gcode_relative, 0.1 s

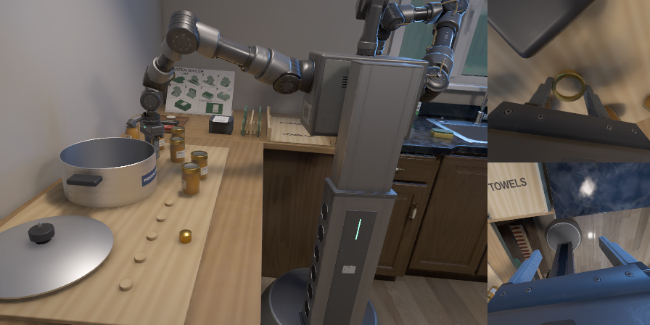R 353 -159 335, 0 0 -100, 0 -100 0, 110. L 100 750 46, 0 1 -100, 81 59 0, 58. Base. Camera -1102 469 508, 93 -6 -37, -4 -100 7

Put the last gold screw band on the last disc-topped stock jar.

T2 G91 G1 X3.9 Y2.9 Z20.3 A-0.1 B-0.2 C3.4 S45.7
